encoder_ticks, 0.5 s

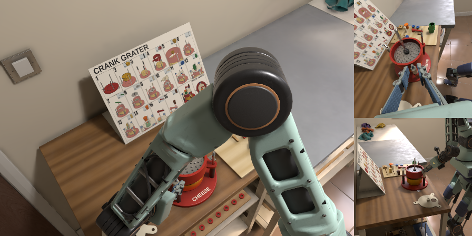R joints -7 28 43 129 -64 73 158, 383 81 148, 33 -63 -71, -89 -45 -2, 27. Torso joints 396. Base. Camera 48 268 889, 54 -35 -77, -59 -81 -5
1967,2362,2534,3518,1324,2882,3846,27,396,0,0,2048

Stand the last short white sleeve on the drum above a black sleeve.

2046,2150,2574,3452,1488,2919,3583,27,396,0,0,2048
